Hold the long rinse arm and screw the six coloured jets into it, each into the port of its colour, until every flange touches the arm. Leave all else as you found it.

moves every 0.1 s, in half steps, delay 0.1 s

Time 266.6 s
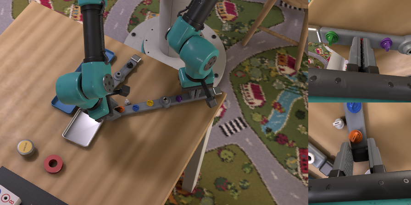C561 R473819423548587512524500403027 L532817438500600500400500501003

L500500500500604500500
L500500500500604500500
L500500500500606500500
L500500500500606500500
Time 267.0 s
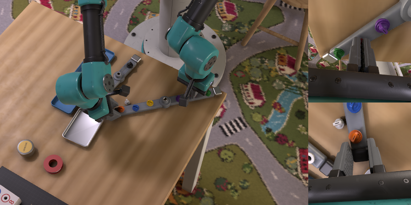C561 R473819423548587512524500403027 L532817438500600500430500572003

L500500500500606500500
L500500500500604500500
L500500500500604500500
L500500500500604500500
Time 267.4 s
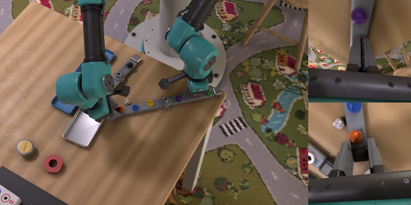C561 R473819423548587512524500403027 L532817438500600500502500600003

L500502500500606500500
L500502500500606500500
L500502500500604500500
L500502500500606500500
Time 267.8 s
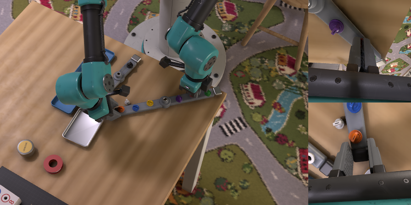C561 R473819423548587512524500403027 L532817438500600500573500568003

L500502500500604500500
L500502500500606500500
L500502500500604500500
L500502500500604500500
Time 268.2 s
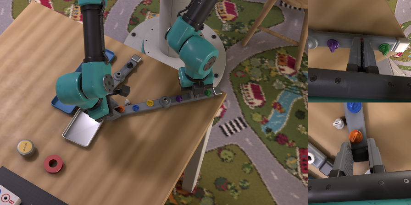C561 R473819423548587512524500403027 L532817438500600500599500486003

L500502500500604500519
L500502500500574500500
L500500500500532500500
L500500500500476500500
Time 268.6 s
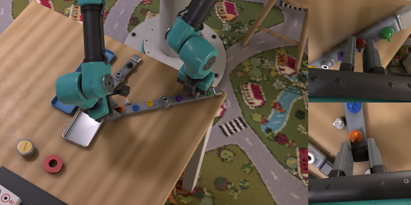C561 R473819423548587512524500403027 L532817438500600500584500445022

L500500500500426500500
L500500500500402500500
L500500500500394500500
L500500500500394500500
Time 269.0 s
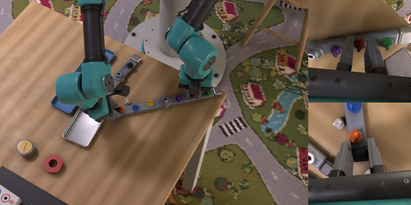C561 R473819423548587512524500403027 L532817438500600500600500508022

L500500500500396500500
L500500500500394500500
L500500500500394500500
L500500500500394500500
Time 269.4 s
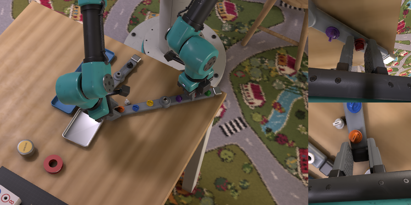C561 R473819423548587512524500403027 L532817438500600500556500583022

L500500500500396500500
L500500500500394500500
L500500500500396500500
L500500500500396500500
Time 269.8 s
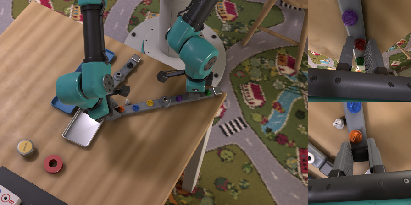C561 R473819423548587512524500403027 L532817438500600500490500600022

L500500500500394500500
L500500500500396500500
L500500500500396500500
L500500500500396500500
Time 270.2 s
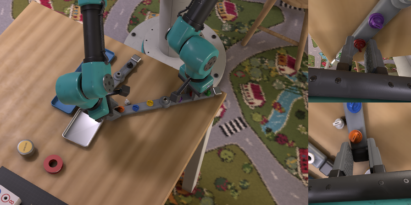C561 R473819423548587512524500403027 L532817438500600500422500562022

L500500500500396500500
L500500500500394500500
L500500500500394500500
L500500500500396500500
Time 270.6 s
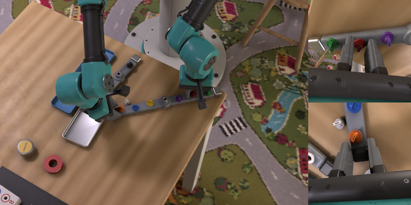C561 R473819423548587512524500403027 L532817438500600500401500488022

L500500500500396500500
L500500500500394500500
L500500500500394500500
L500500500500394500500
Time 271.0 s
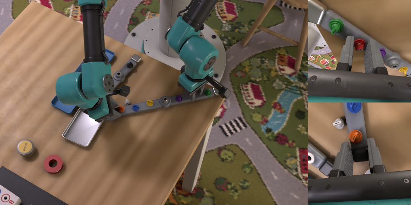C561 R473819423548587512524500403027 L532817438500600500447500415022

L500500500500396500500
L500500500500394500500
L500500500500396500500
L500500500500398500500
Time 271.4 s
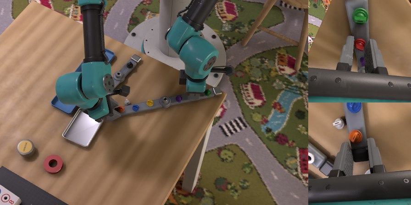C561 R473819423548587512524500403027 L532817438500600500514500401022

L500500500500412500500
L500500500500452500500
hold
hold
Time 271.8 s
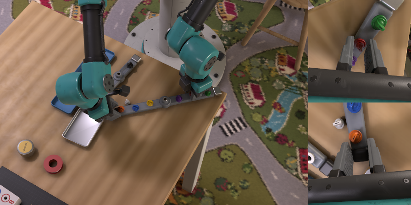C561 R473819423548587512524500403027 L532817438500600500552500415022

L500500500500500500478
hold
hold
hold
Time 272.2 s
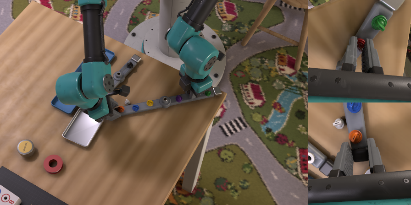C561 R473819423549587512524500403027 L532817438500600500553500415005

hold
hold
L500502500500504500500
L500502500500536500500
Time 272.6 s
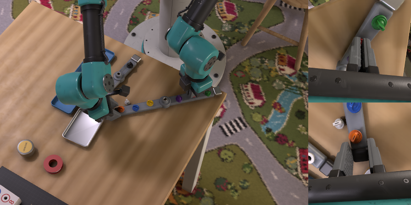C561 R473819423549587512524500403027 L532817438500600500552500414003

L500502500500578500500
L500502500500602500500
L500502500500608500500
L500502500500608500500
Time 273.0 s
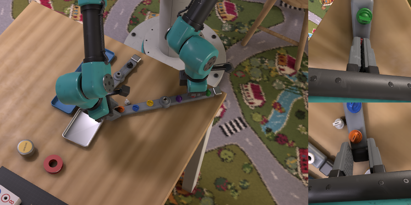C561 R473819423549587512524500403027 L532817438500600500486500401003

L500502500500606500500
L500502500500608500500
L500502500500608500500
L500502500500606500500
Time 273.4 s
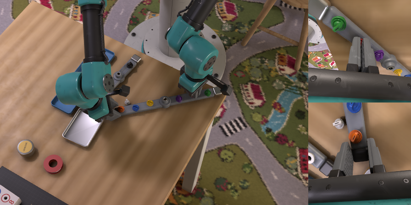C561 R473819423549587512524500403027 L532817438500600500418500443003

L500502500500606500500
L500502500500606500500
L500502500500606500500
L500502500500606500500
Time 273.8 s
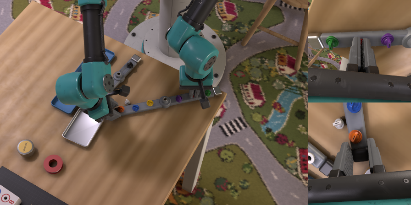C561 R473819423549587512524500403027 L532817438500600500402500519003

L500502500500608500500
L500502500500608500500
L500502500500606500500
L500502500500608500500
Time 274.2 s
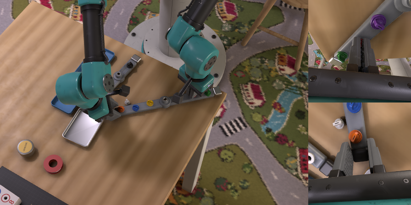C561 R473819423548587512524500403027 L532817438500600500445500584003

L500502500500608500500
L500502500500608500500
L500502500500606500500
L500502500500606500500
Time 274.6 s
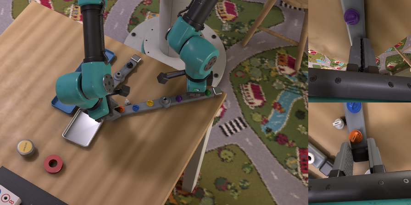C561 R473819423548587512524500403027 L532817438500600500524500597003

L500502500500608500500
L500502500499608499500
L500502500500604500500
L500502500500590500500
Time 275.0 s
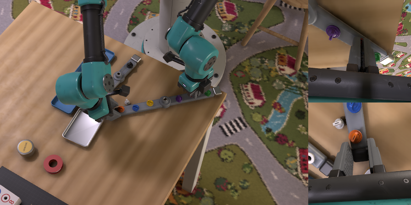C561 R473819423548587512524500403027 L532817438500600500590500543003

L500502500500570500500
L500502500500554500500
L500502500500544500500
L500502500500538500500
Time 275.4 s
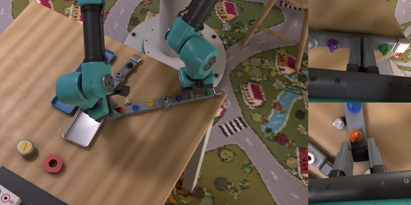C561 R473819423548587512524500403027 L532817438500600500600500508003

L500502500500534500500
L500502500500524500500
L500500500500498500500
hold
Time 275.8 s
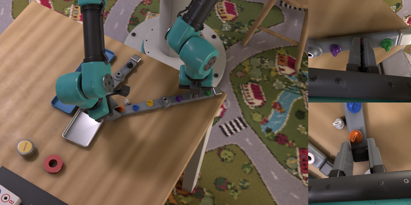C561 R473819423549587512524500403027 L532817438500600500600500495003

hold
hold
hold
L500500500500500500518
hold
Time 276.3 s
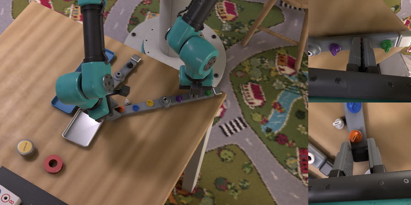C561 R473819423548587512524500403027 L532817438500600500600500497007

hold
hold
hold
hold
R500500500500500500519
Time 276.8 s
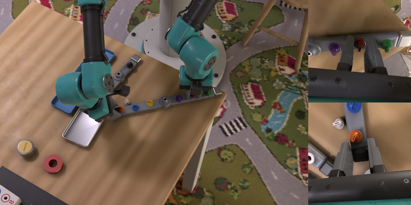C561 R473819423548587512524500403027 L532817438500600500600500497021

hold
hold
hold
hold
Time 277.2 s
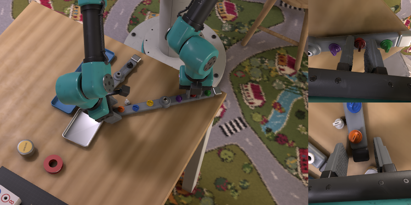C561 R473819423548587512524500403046 L532817438500600500600500497021

hold
R500484500 L500484500
R499466501500500503514 L501466501499502499539
R495448509499496510500 L516454507494512495500
R491444519498488517500 L532450513491522489500
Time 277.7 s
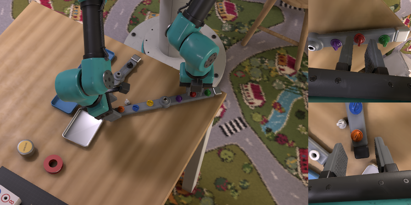C561 R473813424545588513525501403059 L533811438502600498600498493033

R483454536495478531500 L547456520485534486500
R475474548492470544500 L559468525482542484500
R473480552489462547500 L565474527482546484500
R471484555489456547500 L563474529483546486500
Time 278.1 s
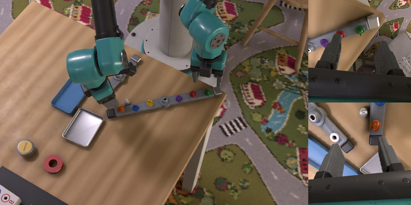C561 R467805434511599513548506413060 L547802444511598482590483461060

R471482555487452543500 L565474530481544491500
R472482553487448537500 L562474530484544493500
R473482552486446533500 L562474530486544495500
R476480552485446527500 L562474530487542496500
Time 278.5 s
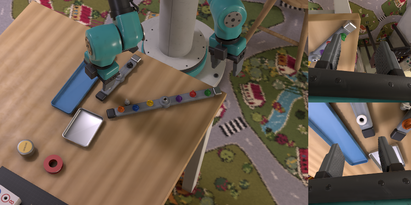C561 R462802445484599503572514432060 L559797449508595468575473439060

R478480550487446523500 L558476529489536498500
R478482550486446517500 L550478525487532499500
R478482550486446512500 L543482521490528499500
R481480550488448508500 L535484519493522499500
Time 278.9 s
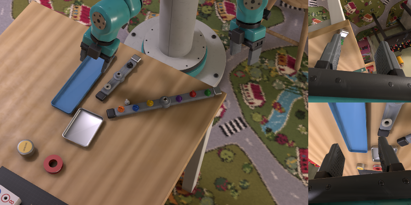C561 R457797456473595483592520465060 L571792455500591459557466425060

R481480550487448505500 L527488515494516500500
R483480550489450503500 L520492511497510500500
R482484549489456500500
R486484544490460499500 L503500500500502500500
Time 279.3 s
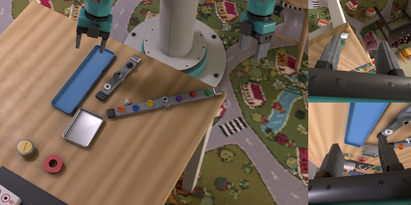C561 R454793467480592466598521499060 L575790457497590457550464421060

R487486537493466499500
R488490530494474497500
R491494522497482497500
R495494517499486499500 L500500500
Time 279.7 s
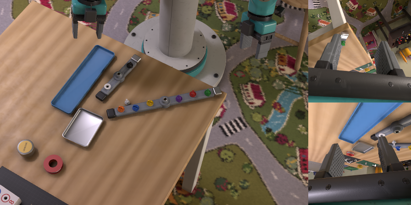C561 R452791474489590459596520518060 L575790457497590457550464421060

hold
hold
hold
hold
